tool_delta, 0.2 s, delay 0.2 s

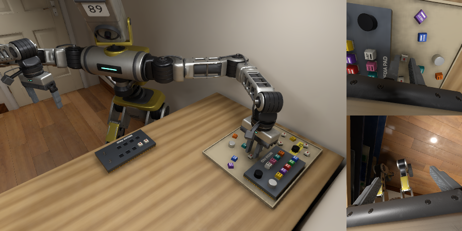R -497 425 663, 0 100 0, -95 0 32, 110. L 278 523 491, 0 100 0, -54 0 84, 21. Base. Camera 563, 0 59 80, 100 0 0

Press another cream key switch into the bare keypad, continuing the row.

R500500500 L499500514500500501494
